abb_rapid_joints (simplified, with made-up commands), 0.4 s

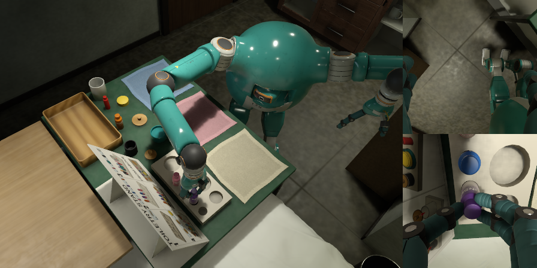R joints 118 66 -80 74 -78 92 75, 613 -261 112, -2 2 -100, -76 65 3, 11, tips 0 -14 145, 12 14 146, -12 14 146. L joints 142 108 -80 133 -57 101 -32, 331 301 223, 0 0 -100, 0 -100 0, 126, tips 0 75 145, 12 -74 147, -12 -74 147. Torso joints 357. Base. Camera 1049 -225 1057, -58 -3 -81, -13 99 5
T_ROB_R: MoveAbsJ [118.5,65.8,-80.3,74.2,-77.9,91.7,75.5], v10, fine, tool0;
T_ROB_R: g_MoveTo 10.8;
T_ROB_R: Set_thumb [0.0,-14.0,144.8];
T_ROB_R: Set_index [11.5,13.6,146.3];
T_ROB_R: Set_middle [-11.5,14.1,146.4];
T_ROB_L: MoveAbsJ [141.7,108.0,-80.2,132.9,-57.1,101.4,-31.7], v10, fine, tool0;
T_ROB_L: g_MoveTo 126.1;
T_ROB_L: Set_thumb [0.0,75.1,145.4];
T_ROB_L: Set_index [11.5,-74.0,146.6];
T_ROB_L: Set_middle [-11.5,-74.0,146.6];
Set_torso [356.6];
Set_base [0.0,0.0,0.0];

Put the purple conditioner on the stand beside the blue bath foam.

T_ROB_R: MoveAbsJ [117.9,65.6,-80.3,74.2,-78.0,91.2,75.4], v20, fine, tool0;
T_ROB_R: g_MoveTo 0.0;
T_ROB_R: Set_thumb [0.0,-2.7,139.9];
T_ROB_R: Set_index [11.5,4.7,143.0];
T_ROB_R: Set_middle [-11.5,4.9,143.0];
Set_base [0.0,0.1,0.0];
